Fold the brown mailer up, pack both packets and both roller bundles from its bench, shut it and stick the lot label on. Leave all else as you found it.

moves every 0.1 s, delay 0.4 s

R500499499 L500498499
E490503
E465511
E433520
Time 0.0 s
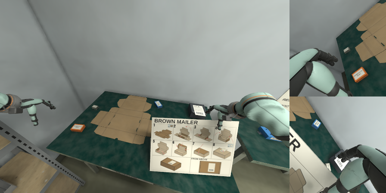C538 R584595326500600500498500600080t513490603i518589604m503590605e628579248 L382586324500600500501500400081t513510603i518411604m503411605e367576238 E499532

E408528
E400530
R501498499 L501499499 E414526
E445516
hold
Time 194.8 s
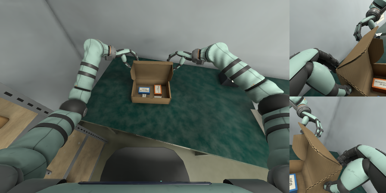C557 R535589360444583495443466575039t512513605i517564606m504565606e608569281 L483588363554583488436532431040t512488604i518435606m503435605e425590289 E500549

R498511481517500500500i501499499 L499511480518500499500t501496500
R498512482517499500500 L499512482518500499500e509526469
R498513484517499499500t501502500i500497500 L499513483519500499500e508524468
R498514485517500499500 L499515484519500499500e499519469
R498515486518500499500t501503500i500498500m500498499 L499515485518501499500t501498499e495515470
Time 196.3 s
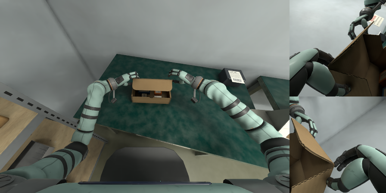C557 R536596343449568553441428536026t513522603i518560605m504560605e616590254 L484602343557565550438574474038t512484604i517433606m503435605e425617253 E500549

R494492496488514497500
R494492495488514496500
R493493495487514496500
R493493495487514497500t502501500 Li500504500
R493493496488513497500
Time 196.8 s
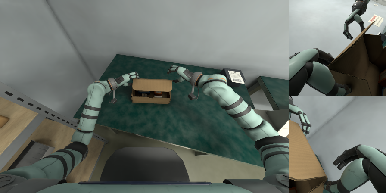C557 R535592341464581546448441562038t512514604i518565606m504565605e611594257 L484603343557566550438574474039t512486605i518434605m503435605e425617253 E500549

R494493496488513496500
R494493495488513496500
R494494495488513496500 Lt501498500
R495493496487513496500 Li499504500
R495493496487514496500
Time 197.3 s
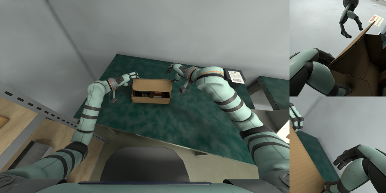C557 R532589339481593532466463587038t513514604i518565606m504565605e602592271 L484603343557566550438574474039t513487604i518435605m503435605e425617253 E500549

R495493496488514496500
R493494496489513496500
R490495497489512496500
R482497498491509497500e486470523 Li500503499
R468502500495506499500e478477521 Lt501498500
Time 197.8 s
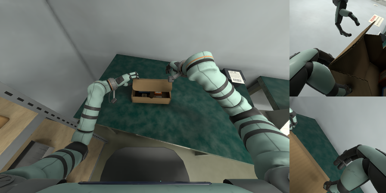C557 R530586337493599514486485598038t513514604i518565606m504565605e595586283 L484603343557566550438574474039t513486604i518436606m503435605e425617253 E500549

R465504500e473490516
R479502499e483499507
Re494502501 L501499499i501503500
hold
hold
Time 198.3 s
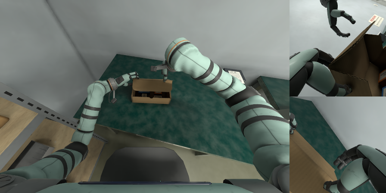C557 R518586335500600498505502600038t513514604i518565606m504565605e582571297 L484603343557566550438574474039t513486604i517436605m503435605e425617253 E500549

R500498499500500500500 Lt500498500
R500499499t500499500i500502500m500502500
R501506499t500498500
R501515498499500500500i500502500m500502500
R501517498500500500500
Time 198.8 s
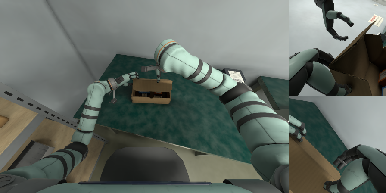C557 R515587335500600498505502600038t513514604i518565606m504565605e581571297 L484603343557566550438574474038t513486605i518436605m503435605e425617253 E500549

R501515498504500500500
R500513498509500500500 Li500502500
R500511497514500499500
R501511497517500499500
R501511497517500500500
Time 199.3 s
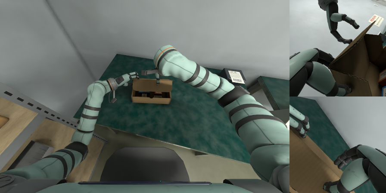C557 R515593335500600498505502600042t513512604i518567606m504567606e582577294 L484603343557566549438574474038t513486605i518436605m503435605e425617253 E500549

R500512498515500500500 L497491502499500500500
R500514499512500499500t500499500 L493481506498500500500i500499500
R500515498511500499500 L490478508497500501500i500498500
R500515497511500499500 L489480508495500503500t500499500
R500514496512500499500 L490484509492501507500t500501500
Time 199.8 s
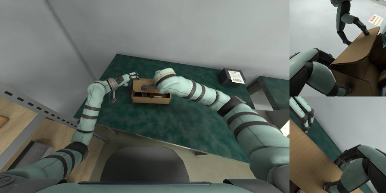C557 R515599335501597522505478597042t513512604i518567606m504567606e584585290 L484603343557566549437574474038t513487605i518437605m503435605e425617253 E500549

R501515494512500500500 L490488510490501509500
R501515493513500500500 L490490511489500511500
R500514492513500499500t501502501 L490490511489500512500
R500512491 L489491511489501512500
R500510490498500500500 L489491511489501512500e492471527
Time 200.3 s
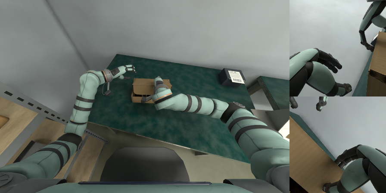C557 R515606335503590543504457590044t512510604i518567606m504567606e586589286 L479594348553573543433568468037t513485605i518436605m503435605e417611263 E500549

R500509490490500501500e500502498 L490491511489500512500
R500507490486500501500e499501499 L490491510489500512500
R500506490484500501500t500500499i499497499m499497499e498503498 L493493506492500508500
R500506491483500501500m499496499e497504498
R500507491484500501500i500497500e497503499
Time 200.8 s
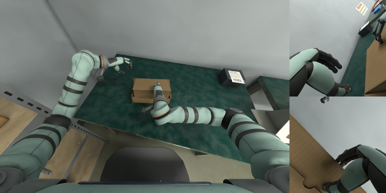C557 R515613330503584555504445583045t513512605i518569606m504569606e588593281 L473590353536590525421544457038t513485605i518436605m503435605e409596278 E500549

R500509492486500501500i500499500m500496499
R500506495491500500500i500501500
Ri500501500m501496499
Rm501497500
hold
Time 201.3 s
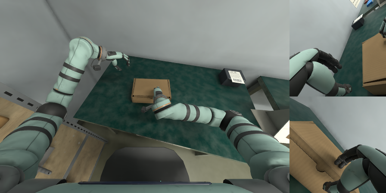C557 R515618325501596529505471596043t513512604i517566605m503569605e586595280 L469588356526596514417529453038t513485605i518436605m503435605e408587284 E500549

Rt500501500i500499500 L501499499500501501500t500498500i500502500m500502500
R501490497t500505500i500495500m500496500 L506502498499505504500m500501500
R502479494m500496500 L513506498498509507500t501488498i500508499m500504499
R512476495501501500500i500495500m500496500 L518508498497511508500t500498500i500502500m500503500
R525481498503501500500t500504500i500496500m500497501e521491497 L519509497497512509500t500490498i500507499m500504499
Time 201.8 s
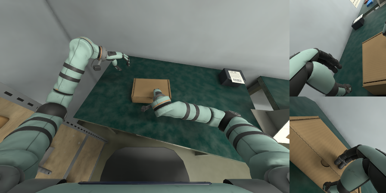C557 R515620324501598521505479598042t513512604i518567605m504566604e586596279 L469588356526596514417529453038t513485605i518436605m503435605e408587284 E500549

R538486502505501499500t500505499m500499500e537482493 L519509497497512510500t499503501i500498501m500501501
R547490506506502499500t500499500i500499500e546476487 L519508497497513510500i500498500
R551493507506502499500t500503500i500498500m500499500e549471481 L518508497497513509500
R551494507505502499500t501513497i500491498m500495499e547468477 L517509497497512509500t500503500i500499500
R551493507505502499500t500501500i500499500m500500501e543466474 L511505497499508506500
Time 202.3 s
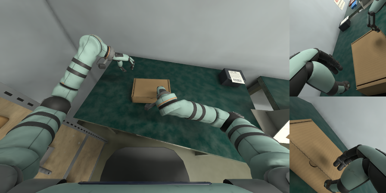C557 R520612322501597523505477597031t513517604i517561605m504561605e590595278 L476593355515599507407517467026t513479604i518441605m503439605e413582290 E500549

R551493507506502499500t499497501i500502501m500500501e539464471 L504501498
R550493507506502499500i500505501e534463470 L500499499500500500500
R549493507506502499500e528463470
R550493507506502499500t500499500e523463470
R550494507506502499500e518464472
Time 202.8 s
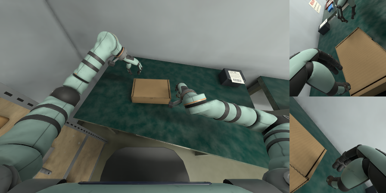C557 R547608327503594533508467594018t514526603i517555604m504558605e615579267 L484598354500600500401500487030t513482604i518439605m503439606e422577296 E500549

R550494507506502499500
R550493507506502499500
R550493507506502499500
R549493507506502499500
R549493507506502499500
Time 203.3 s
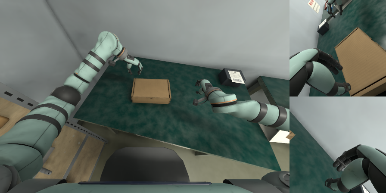C557 R575605332506590543511457589028t513519604i517560605m504559606e630558250 L484598354500600500401500487031t513482604i518439605m503439606e423577296 E500549

R550493507506502499500
R550493507506502499500
R550494507506502499500e500492495
R550494506506502499500
R550493507506502499500
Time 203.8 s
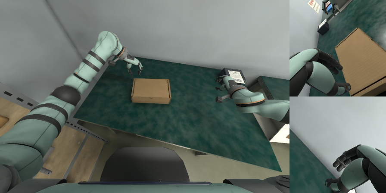C557 R603602337509585552513447584028t513519604i517560605m504559606e633542239 L484598354500600500401500487031t513482604i518439605m503439606e423577297 E500549

R549493507506502499500
R548493507506502498500
R541500506505502498500e502531496
R532509504504502499500e501543496
R520520501e498549495
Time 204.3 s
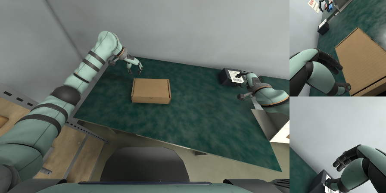C557 R631599342511579561515438577028t513519604i517560605m504559606e633539236 L484598354500600500401500487031t513482604i518439605m503439606e423577296 E500549

R509529499502501499500e494553496
R502534499e489556497
R499535499e486551501
R500527504e487535508
R500516510e492515517
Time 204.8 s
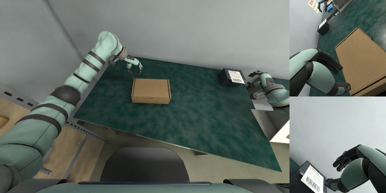C557 R652603345514574566516433572028t513519604i517560605m504559606e633556233 L484598354500600500401500487031t513482604i518439605m503439606e422577296 E500549

R500506509
hold
hold
hold
L499498498
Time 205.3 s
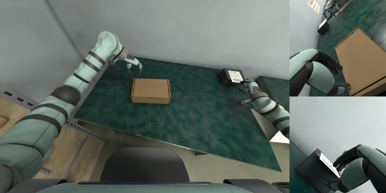C557 R653620348514573567516432571028t513519604i517560605m504559606e628577235 L484598354500600500401500487031t513482604i518439605m503439606e422577297 E500549

hold
R498497500
hold
R498497499
hold
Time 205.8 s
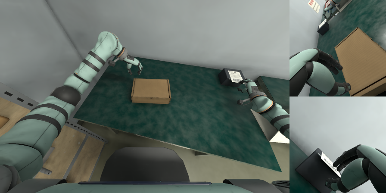C557 R653620349515573567516432571028t513519604i517560605m504559606e628577237 L484598354500600500401500487031t513482604i518439605m503439606e422577296 E500549

hold
R500498504499504500500
R502498510498507501500
R502498512499506501500
R503498512
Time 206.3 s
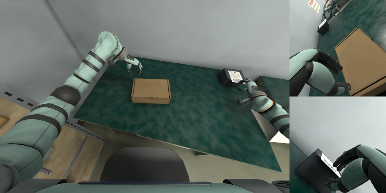C557 R653620349515573567516432571028t513519604i517560605m504559606e628577237 L484598354500600500401500487031t513482604i518439605m503439606e422577296 E500549

R502498512
R501497511500501500500
R500497506
hold
R499498499
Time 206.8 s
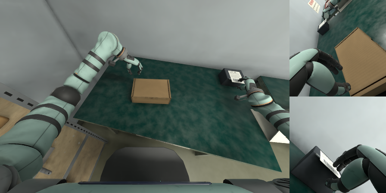C557 R655620354519574564522433571028t513519604i517560605m504559606e626578242 L484598354500600500401500487031t513482604i518439605m503439606e423577296 E500549

hold
hold
Rt500503500i500498500m500496499
Rt500505500i500495500m500494499
hold
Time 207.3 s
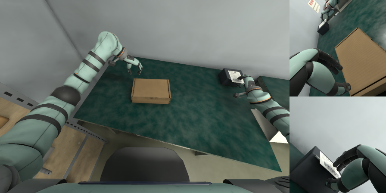C557 R655620357520574564523433571028t513519604i517560605m504559606e625579245 L484598354500600500401500487031t513482604i518439605m503439606e422577296 E500549

Rt500504500i500495500m500495500
Rt500504500i500495500m500496500
Ri500495500m500496500
Rt500504500i500495500m500496500
Rt500504500i500495500m500496500
Rt500504500i500495500m500496500
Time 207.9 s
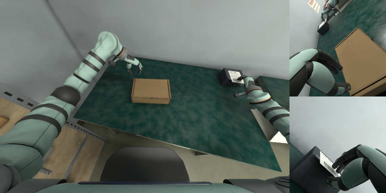C557 R655620357520574564523433571017t513524604i517555605m504553605e625579245 L484598354500600500401500487031t513482604i518439605m503439606e422577296 E500549

Rt500504500i500495500m499500500
Rt500502500i500494500
Rt500504499i500498499m500498499
Rt500508497i500496497m500497499
hold
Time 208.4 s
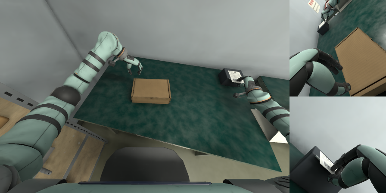C557 R655620357520574564523433571008t513528605i517548606m504549605e625579245 L484598354500600500401500487031t513482604i518439605m503439606e422577296 E500549

hold
Rt501507498
hold
Rt501508498i499496499
Rt501509497m501497499
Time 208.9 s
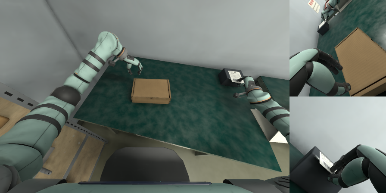C557 R655620357520574564522433571005t513529605i518545605m503547605e625579245 L484598354500600500401500487031t513482604i518439605m503439606e423577297 E500549

Rt501510497i499495499
hold
hold
R499493500i500494498
R499486499
